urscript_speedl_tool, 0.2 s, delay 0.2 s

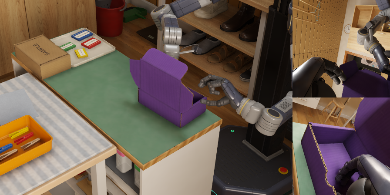R 114 1097 1481, 0 100 -1, -10 -1 -100, 20, tips 13 30 124, 24 65 125, 7 65 125, -10 40 66, -22 39 59. L 205 943 1304, -91 33 25, 8 74 -67, 38, tips 15 -21 125, 24 -73 126, 6 -73 125, -10 -40 66, -21 -39 60. Base. Camera 1954, 1 59 80, 100 -1 0

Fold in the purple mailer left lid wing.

speedl(in_tool([0.000, 0.000, 0.000, 0.00, 0.00, 0.00]), a=5) # right
rq_move(197) # right
set_thumb([0.009, -0.001, 0.000]) # right
set_index([0.000, 0.000, 0.000]) # right
set_middle([0.000, 0.000, 0.000]) # right
set_ring([0.000, 0.000, 0.000]) # right
set_little([0.000, 0.000, 0.000]) # right
speedl(in_tool([-0.015, 0.064, -0.026, -0.44, 0.30, -0.34]), a=5) # left
rq_move(156) # left
set_thumb([0.000, 0.000, 0.000]) # left
set_index([0.000, 0.000, 0.000]) # left
set_middle([0.000, 0.000, 0.000]) # left
set_ring([0.000, 0.000, 0.000]) # left
set_little([0.000, 0.000, 0.000]) # left
set_base([0.000, 0.000, 0.00])
